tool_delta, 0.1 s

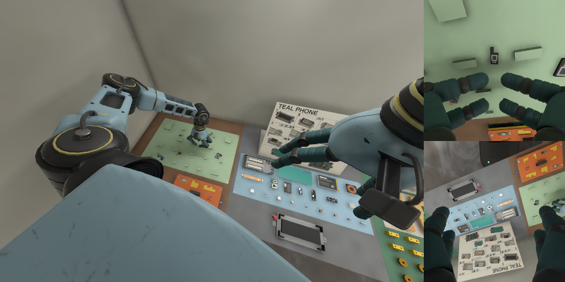R 180 230 78, 0 100 0, -80 0 60, 112, tips 19 -66 131, 19 66 131, -19 66 131, -19 -66 131. L -70 677 411, -8 98 -15, 89 0 -46, 12, tips 19 14 109, 19 -14 109, -19 -14 109, -19 14 109. Base. Camera 718, 0 84 54, 100 0 0

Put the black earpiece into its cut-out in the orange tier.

R500500500500500500500 L505499524500500500501t500500500i500500500m500501500r500500500 B500500500
